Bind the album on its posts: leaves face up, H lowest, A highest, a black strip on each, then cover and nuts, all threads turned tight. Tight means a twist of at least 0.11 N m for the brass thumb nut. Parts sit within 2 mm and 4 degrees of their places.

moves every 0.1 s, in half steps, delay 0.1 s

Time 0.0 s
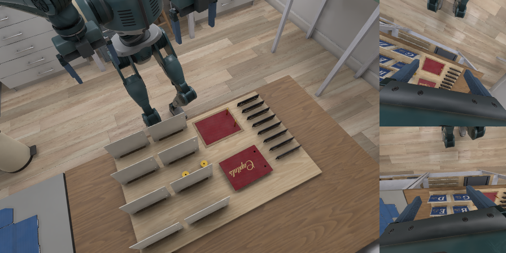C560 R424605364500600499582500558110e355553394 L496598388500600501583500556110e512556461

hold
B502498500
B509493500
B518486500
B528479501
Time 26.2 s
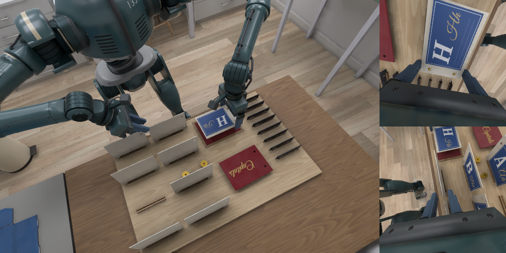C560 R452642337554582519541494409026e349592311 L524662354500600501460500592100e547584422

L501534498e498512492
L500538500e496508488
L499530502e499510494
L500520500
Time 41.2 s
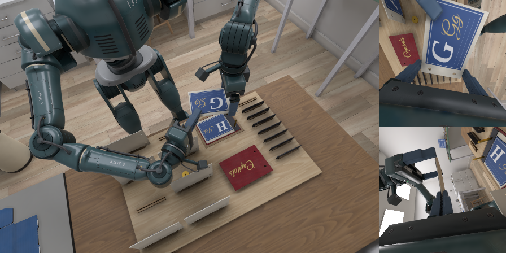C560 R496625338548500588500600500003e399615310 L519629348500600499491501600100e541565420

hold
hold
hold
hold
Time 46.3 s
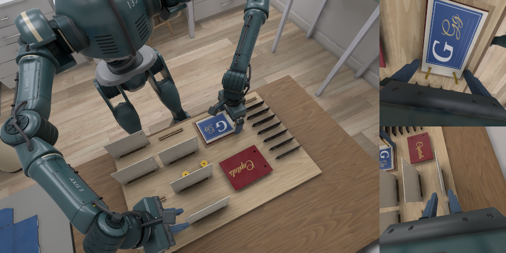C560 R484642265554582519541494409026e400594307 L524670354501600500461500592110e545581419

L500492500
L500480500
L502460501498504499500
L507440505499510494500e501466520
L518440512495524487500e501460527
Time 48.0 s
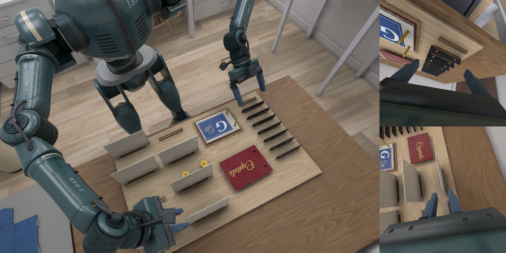C560 R484642265554582519541494409026e400594307 L547658371533576444583506556110e548590470

L500524500495518489500
L500516500
hold
hold
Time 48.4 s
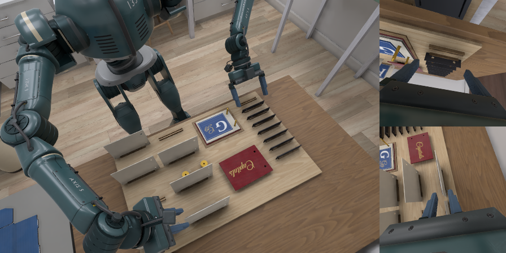C560 R484642265554582519541494409026e400594307 L548663371529570435591500541110e547593474

hold
R503504502 L502504497
R508510503502500501500 L503512495
R518522502503500502500 L504522491
R525532503506500502490 L505528489
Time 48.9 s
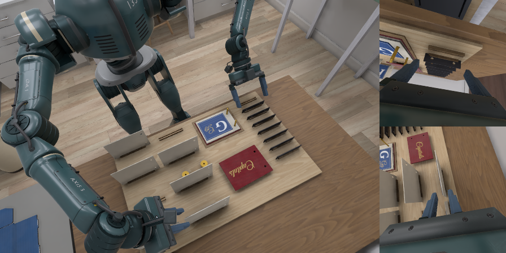C560 R485642265554582519541494409026e401595307 L548664371530570435591500541110e548593473

R527536504506500502500 L504524491
R522530503505502503500 L502516494
R515520503503502502500
L500502500
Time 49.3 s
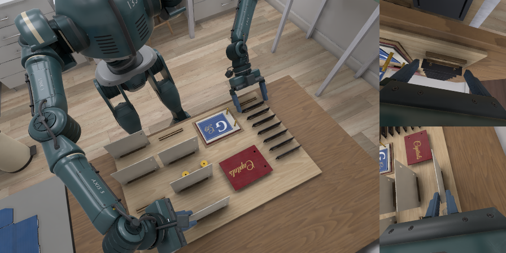C560 R489649266553582522541499409016e413598312 L549668369529571436591500541110e549595469

L500500500
R498500499
hold
R500500500500500500484 L500500500500500500484
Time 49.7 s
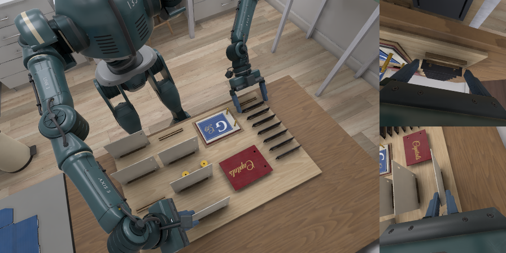C560 R490650266553582523540500408016e416599313 L549669369529571436591500541110e549595469

hold
hold
hold
hold
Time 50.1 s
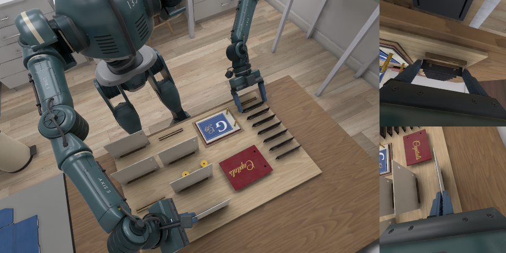C560 R490650266552582523540500409003e416599313 L549669369529571436591500541100e549595469

L500500500500500500494
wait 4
R502500497
hold
hold
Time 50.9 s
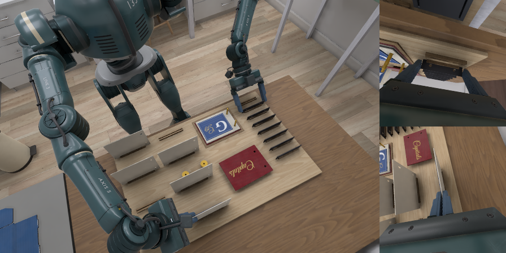C560 R490650267552582523541500409003e416599313 L549669369529571436591500541100e549595469

hold
R502488497 L500488500
R502470497 L500474500
R502438497 L500450500
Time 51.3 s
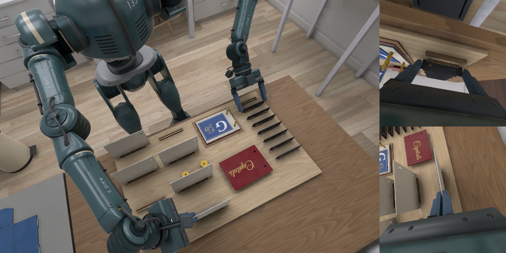C560 R490649267552582524541500409003e417599314 L549667369529571435591500541100e549594469

R501412498 L500436500501498503500
R500398500 L494446498505490513500
R501400503 L492470494511480527500
R502428511506500502500 L485490490517470543500
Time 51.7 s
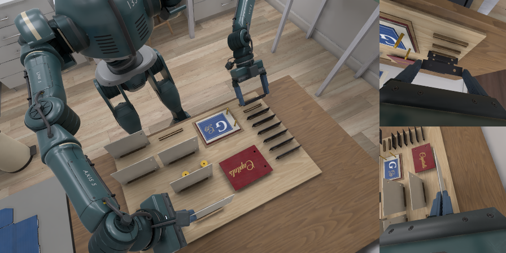C560 R490631266553582523540499408003e415591312 L548656368528574439589504546100e548592473

R502460526514502505500 L480498486520460555500
R504488558533504508500 L474500485524454560500
R506500587551508513500 L472500484525452563500
R509506611566512516500 L472502484525454563500
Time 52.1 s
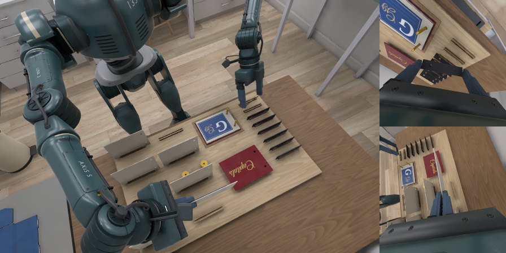C560 R491623277549578538537522409003e417587314 L543656365508591460560528575100e551587460

R511504622574512519500 L472502484522454564500
R509506625577512522500 L472502484522452564500
R511506626580512521500e469550486 L472500484522452564500
R509506625579512520500e457562485 L473500486525454563500
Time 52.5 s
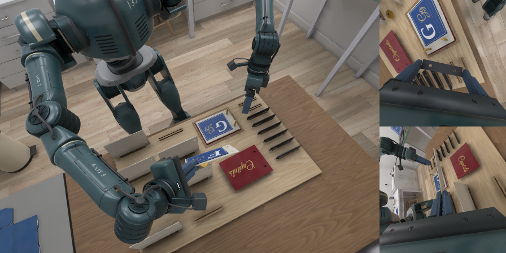C560 R493624299544559568525564428003e414593312 L539656362481594472523532592100e551587453

R510508623579512520500e456570489 L473500486523454562500
R510506623579514520500e453580494 L472500484523454562500
R511506619576512520500 L474502485521454561500
R508502598562510516500 L479508485518462551500
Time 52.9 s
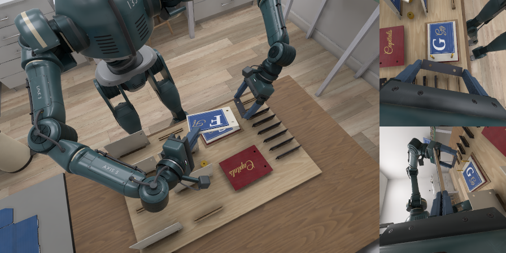C560 R495625325545522587508596472003e405607309 L533656359450583476479516596100e552590446

R507504575545508512500 L484512489513470538500
R505502542524506507500 L489510495507484522500
R500502517511502502500 L496504499503494509500
R501500503
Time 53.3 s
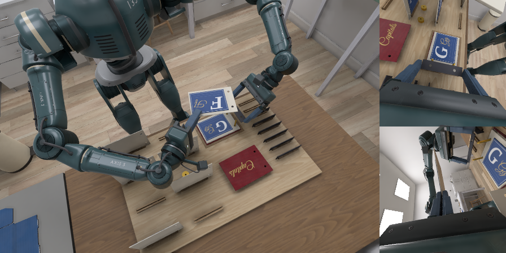C560 R496625338548501588500600499003e399618311 L530658357436571472460500591100e552595444

hold
hold
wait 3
R499500502
hold
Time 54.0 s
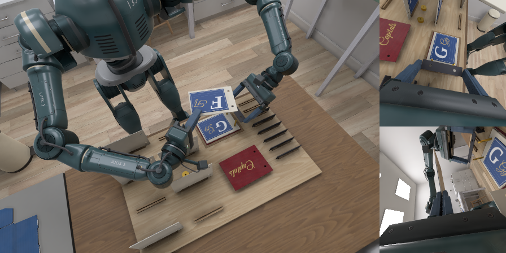C560 R496625338548500588500600500003e399618311 L530658357436571472460500592100e552596444

L500500500500498500500
hold
hold
L492500497
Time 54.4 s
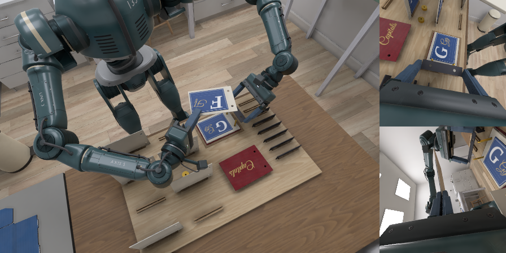C560 R496625338548500588500600500003e399618311 L530658357436571471459500591100e552596444

L486500493
L480502491
L480502491
L486502495
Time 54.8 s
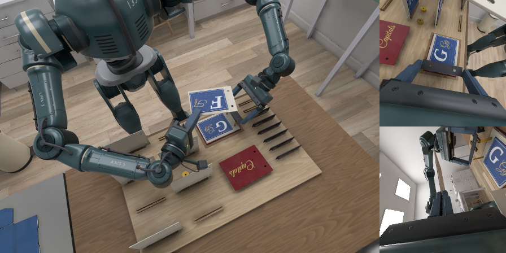C560 R496625338548500588500600500003e399618311 L527658356436571471459500591100e552596443

L494502498
L498506499
L501514498
L500524500
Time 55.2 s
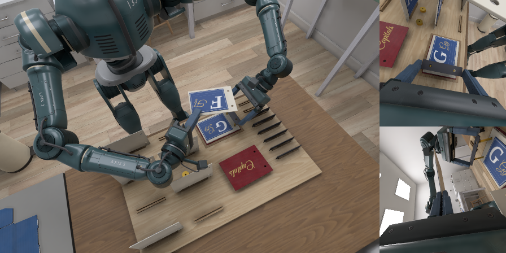C560 R496625338548500588500600500003e399618311 L526659355436571471459500591100e551596442

L500534500
L500536500498500499500e499510494
L500534500e499508494
L500520500
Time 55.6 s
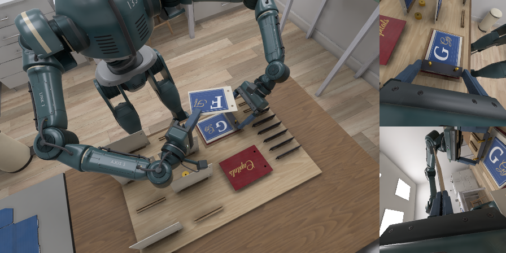C560 R496626338548500588500600500003e399618311 L526666355436571471459500591100e551599441

L500508500
hold
hold
L500500500500500500511
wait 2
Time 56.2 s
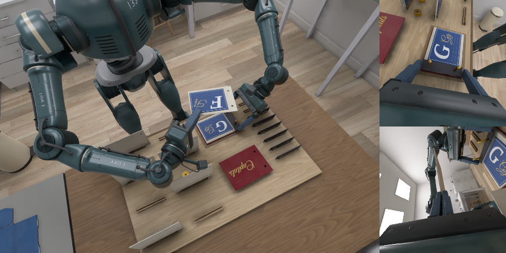C560 R496625338548500588500600500003e398618311 L526667355436571471459501591100e551599441

hold
hold
hold
L500496500
L500488500
